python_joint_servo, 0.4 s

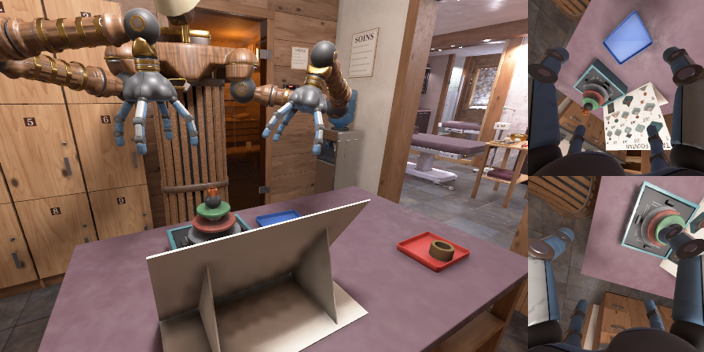R joints 46 98 -76 124 104 -97 97, 538 -135 341, 1 0 -100, 95 -30 1, 184, tips 0 -102 179, 102 0 179, 0 102 179, -103 0 179. L joints 68 79 -68 120 101 -96 -28, 579 277 319, 6 -34 -94, -15 93 -34, 195, tips 0 110 179, 110 0 179, 0 -110 179, -110 0 178. Torso joints 370. Base. Camera 1294 -86 469, -89 32 -32, 34 94 1
right.servo_j([0.803, 1.714, -1.319, 2.156, 1.816, -1.692, 1.693])
right.gripper.move(0.184)
right.move_thumb(0.000, -0.102, 0.179)
right.move_index(0.102, 0.000, 0.179)
right.move_middle(0.000, 0.102, 0.179)
right.move_ring(-0.103, 0.000, 0.179)
left.servo_j([1.180, 1.377, -1.194, 2.089, 1.757, -1.683, -0.489])
left.gripper.move(0.195)
left.move_thumb(0.000, 0.110, 0.179)
left.move_index(0.110, 0.000, 0.179)
left.move_middle(0.000, -0.110, 0.179)
left.move_ring(-0.110, 0.000, 0.178)
torso.move(0.370)
base.move(0.000, 0.000, 0.000)

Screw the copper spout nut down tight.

right.servo_j([0.810, 1.728, -1.327, 2.157, 1.831, -1.681, 1.671])
right.gripper.move(0.195)
right.move_thumb(0.000, -0.110, 0.178)
right.move_index(0.109, 0.000, 0.178)
right.move_middle(0.000, 0.110, 0.179)
right.move_ring(-0.110, 0.000, 0.179)
left.servo_j([1.180, 1.377, -1.194, 2.090, 1.756, -1.683, -0.488])
